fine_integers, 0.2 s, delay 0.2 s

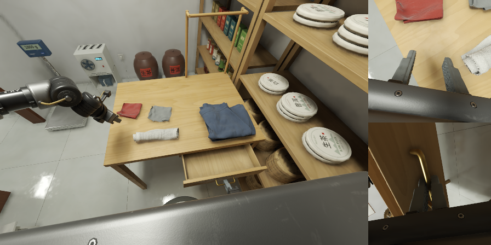R 246 -259 714, 84 -1 -54, -54 -1 -84, 8. L 603 284 943, 40 -7 -92, -60 -77 -20, 46. Base. Head -9 54. Camera 124 -11 1504, 57 -9 -81, -15 -99 0
24599,-25906,71397,-16248,16101,-8950,770,60301,28406,94279,-28221,10307,-6211,4575,0,0,0,-1489,9490

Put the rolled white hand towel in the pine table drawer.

22799,-25614,71395,-16233,16176,-8802,0,60199,28457,94337,-28218,10305,-6233,4575,-2,0,-2,-1507,9486
